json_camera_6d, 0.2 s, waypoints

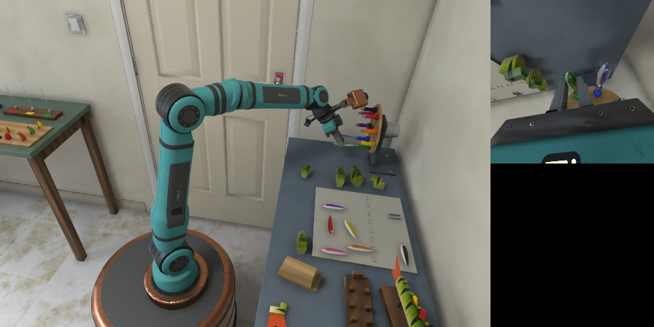R 391 -89 1371, 57 71 41, 19 -60 78, 18. Base. Camera 875, 0 -79 -61
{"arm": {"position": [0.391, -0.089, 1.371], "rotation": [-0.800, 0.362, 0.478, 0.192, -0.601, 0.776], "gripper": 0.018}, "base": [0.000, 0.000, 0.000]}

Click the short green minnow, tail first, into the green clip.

{"arm": {"position": [0.392, -0.089, 1.371], "rotation": [-0.800, 0.362, 0.479, 0.193, -0.601, 0.776], "gripper": 0.000}, "base": [0.000, 0.000, 0.000]}
